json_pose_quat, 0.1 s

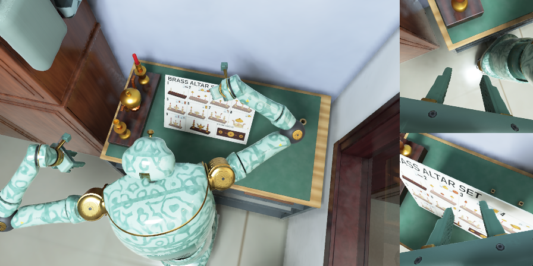R 471 -324 314, 46 9 -88, 19 -98 -1, 43. L 331 298 267, 14 -26 -95, -88 -48 0, 47. Base. Camera -107 -131 1444, 34 -6 -94, -23 -97 -2
{"right": {"position": [0.471, -0.324, 0.314], "rotation": [0.026, -0.966, -0.090, -0.243], "gripper": 0.043}, "left": {"position": [0.331, 0.298, 0.267], "rotation": [0.079, 0.851, -0.503, 0.130], "gripper": 0.047}, "base": [0.000, 0.000, 0.000]}

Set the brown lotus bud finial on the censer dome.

{"right": {"position": [0.438, -0.367, 0.302], "rotation": [0.019, -0.969, -0.073, -0.237]}, "left": {"rotation": [0.078, 0.851, -0.503, 0.130]}}
